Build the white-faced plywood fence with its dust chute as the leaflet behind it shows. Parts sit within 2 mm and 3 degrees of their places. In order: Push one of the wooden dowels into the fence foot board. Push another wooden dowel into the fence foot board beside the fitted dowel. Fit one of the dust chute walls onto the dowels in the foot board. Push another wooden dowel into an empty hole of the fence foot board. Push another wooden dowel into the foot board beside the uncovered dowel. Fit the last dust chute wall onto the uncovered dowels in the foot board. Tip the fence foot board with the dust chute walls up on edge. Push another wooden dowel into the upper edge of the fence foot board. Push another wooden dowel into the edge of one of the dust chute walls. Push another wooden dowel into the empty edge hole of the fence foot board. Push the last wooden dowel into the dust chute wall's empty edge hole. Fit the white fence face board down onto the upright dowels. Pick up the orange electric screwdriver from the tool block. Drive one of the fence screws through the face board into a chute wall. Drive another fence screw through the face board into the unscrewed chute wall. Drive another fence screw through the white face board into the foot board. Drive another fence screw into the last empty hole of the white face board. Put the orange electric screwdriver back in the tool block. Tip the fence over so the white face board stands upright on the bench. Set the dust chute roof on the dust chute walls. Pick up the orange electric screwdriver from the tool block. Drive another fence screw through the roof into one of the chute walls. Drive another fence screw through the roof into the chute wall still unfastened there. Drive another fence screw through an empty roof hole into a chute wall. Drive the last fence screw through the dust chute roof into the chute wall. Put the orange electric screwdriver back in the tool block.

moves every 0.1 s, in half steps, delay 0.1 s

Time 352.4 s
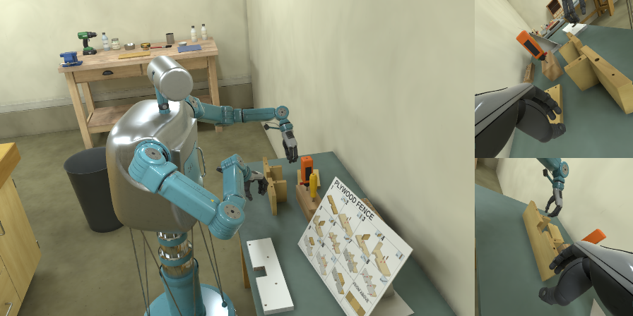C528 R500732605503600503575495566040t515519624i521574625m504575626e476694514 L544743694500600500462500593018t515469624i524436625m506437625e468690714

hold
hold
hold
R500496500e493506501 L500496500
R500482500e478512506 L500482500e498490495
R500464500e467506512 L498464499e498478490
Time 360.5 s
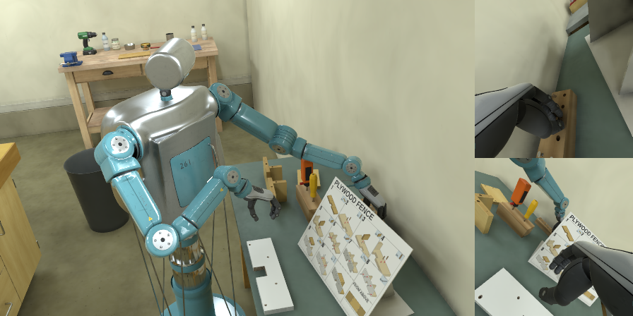C528 R506713543505600501598495520040t515519624i521574625m504575626e430691489 L609749574500600499426500567002t515463624i524444625m506447626e530680619

Lt500499499i499501499m500501499
Lt501498499m500501499
Lt500496499i499502499m500503499
hold
hold
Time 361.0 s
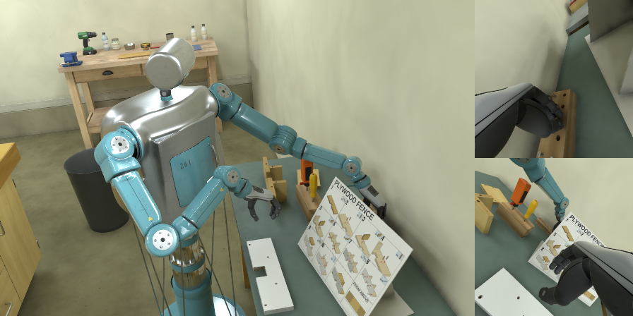C528 R506713543505600501598495520040t515519624i521574625m504575626e430691489 L609749574500600499426500567000t515461624i524446625m506449625e530680619

hold
hold
L500490500
L500478500
L500472500
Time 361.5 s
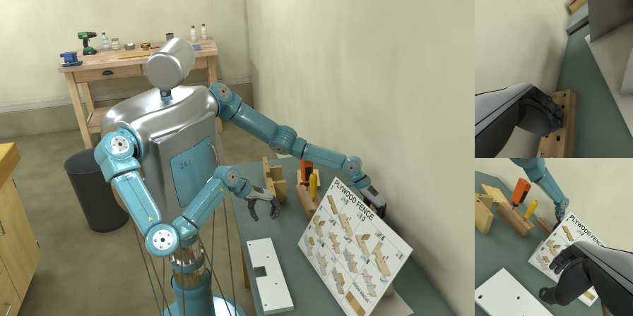C528 R506713543505600501598495520040t515519624i521574625m504575626e430691489 L609748574500600499426500567000t515461624i524446626m506451625e530680619

L498468500
L496458504
L491446509
L476434523498502500500
L460426537496504500500
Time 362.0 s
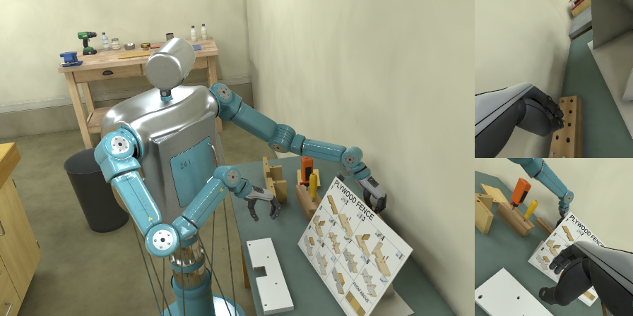C528 R506713543505600501598495520040t515519624i521574625m504575626e430691489 L608738575500600500426500567000t515461624i524446626m506451625e529682626

L451424544
L446424540
L449434532500500502500
L458450523504498502500
L477474513
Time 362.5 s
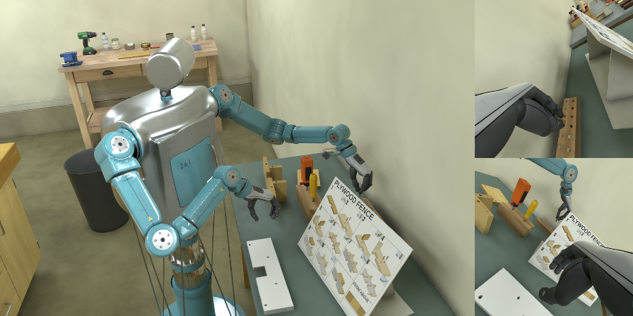C528 R506713543505600501598495520040t515519624i521574625m504575626e430690489 L596719584501600498427502568000t515461624i524446626m506451625e524683647

hold
L500500500
hold
hold
B497502504
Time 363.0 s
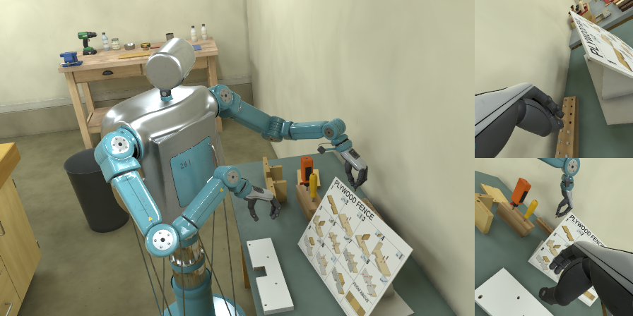C528 R506713543505600501598495520040t515519624i521574625m504575626e430691489 L593715586500600500426500567000t515461624i524446626m506451625e524682649

B487508513
B474515527
B463522539
B455526547
B452527549
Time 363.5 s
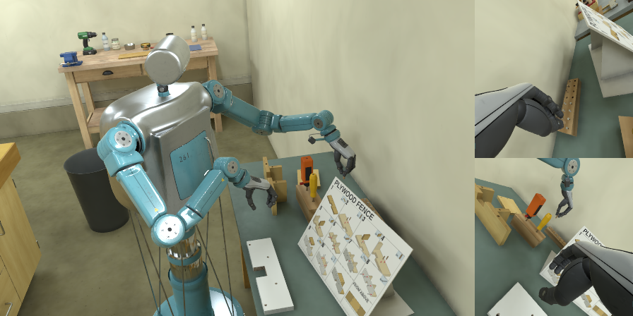C528 R503713564504600502596495529040t515519624i521574625m504575626e432690501 L587715615500600500420500560000t515461624i524446626m506451625e514682667

B454526548
B460523543
B469518533
L502500496 B481511520
hold
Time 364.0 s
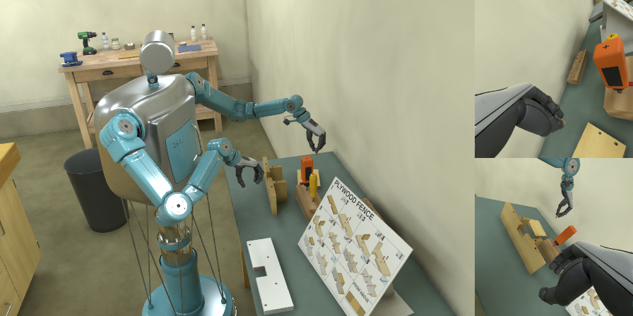C528 R494713600504600502590495544040t515519624i521574625m504575626e435690528 L568715664500600499412501547000t515461624i524446626m506451625e486682706

hold
hold
hold
hold
hold
